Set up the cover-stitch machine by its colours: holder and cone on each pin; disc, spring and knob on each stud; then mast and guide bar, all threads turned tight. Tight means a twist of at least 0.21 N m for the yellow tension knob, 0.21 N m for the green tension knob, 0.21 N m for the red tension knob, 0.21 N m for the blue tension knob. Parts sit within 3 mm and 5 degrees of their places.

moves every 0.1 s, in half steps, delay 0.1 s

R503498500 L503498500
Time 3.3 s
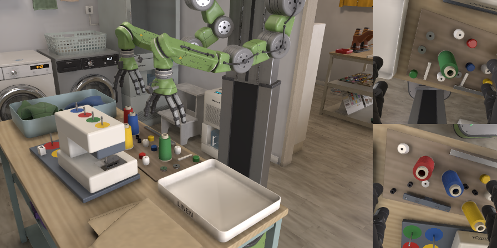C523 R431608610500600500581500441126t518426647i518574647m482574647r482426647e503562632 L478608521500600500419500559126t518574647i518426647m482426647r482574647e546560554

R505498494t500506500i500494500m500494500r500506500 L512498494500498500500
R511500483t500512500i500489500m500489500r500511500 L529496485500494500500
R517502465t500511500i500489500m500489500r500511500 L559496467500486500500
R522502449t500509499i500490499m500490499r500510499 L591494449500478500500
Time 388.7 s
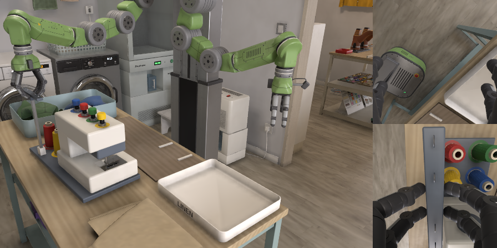C523 R352592537500600500572500570023t518480645i518520645m482520645r482480645e397544598 L582605521500600500477500403126t518574647i518426647m482426647r482574647e526564570

Rt500497501
R502494504
R500482503
R499470504
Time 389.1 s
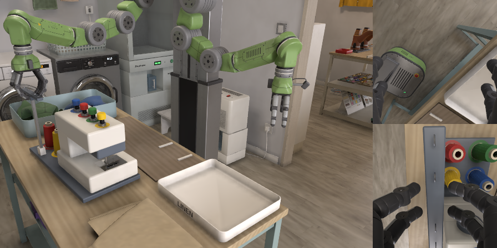C523 R352592537500600500572500570035t518474646i518525646m482525646r482475647e397543598 L582605521500600500477500403126t518574647i518426647m482426647r482574647e526564570

R504460508
R511456516
R527454536
R547460560
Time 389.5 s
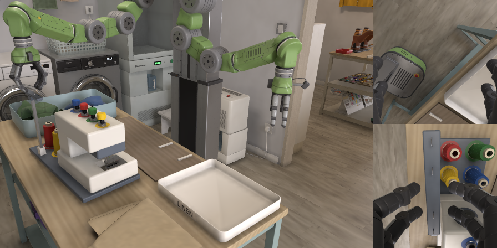C523 R353584538500600500572500570035t518474646i518525646m482525646r482474647e397541599 L582605521500600500477500403126t518574647i518426647m482426647r482574647e526564570

R560472572
R567482577
R570502570
R567520554e554506557 Le500502500
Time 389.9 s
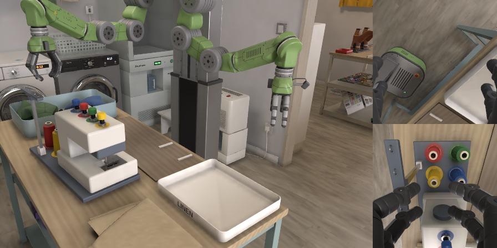C523 R366577554499600499572501570035t518474646i518525646m482525646r482474647e410544615 L582605521500600500477500403126t518574647i518426647m482426647r482574647e526564570

R555528537e542508543 Le500504500
R538526522
R520520513
R508508506
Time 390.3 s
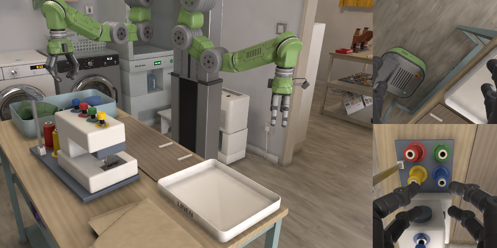C523 R377583561500600500572500570035t518474646i518525646m482525646r482474647e417547622 L582605521500600500477500403126t518574647i518426647m482426647r482574647e527564570

hold
hold
hold
hold
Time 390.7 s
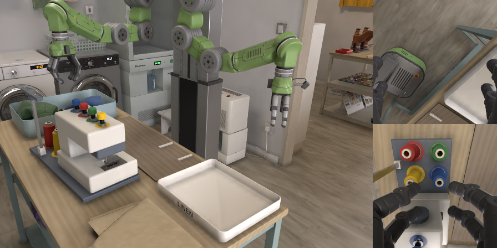C523 R377583561500600500572500570035t518474646i518525646m482525646r482474647e417547622 L582605521500600500477500403126t518574647i518426647m482426647r482574647e527564570

hold
hold
hold
hold
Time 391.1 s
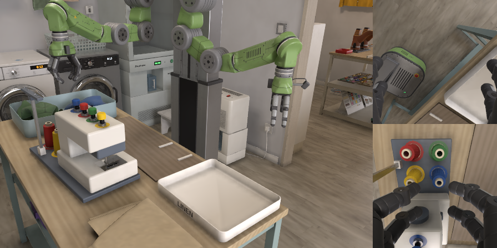C523 R377583561500600500572500570035t518474646i518525646m482525646r482474647e417547622 L582605521500600500477500403126t518574647i518426647m482426647r482574647e527564570

hold
hold
hold
hold
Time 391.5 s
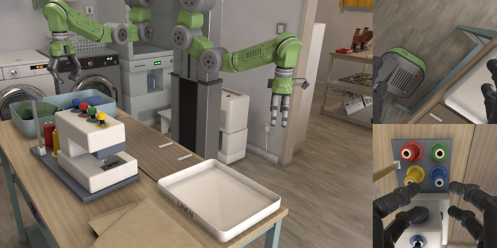C523 R377583561500600500572500570035t518474646i518525646m482525646r482474647e417547622 L582605521500600500477500403126t518574647i518426647m482426647r482574647e527564570

done
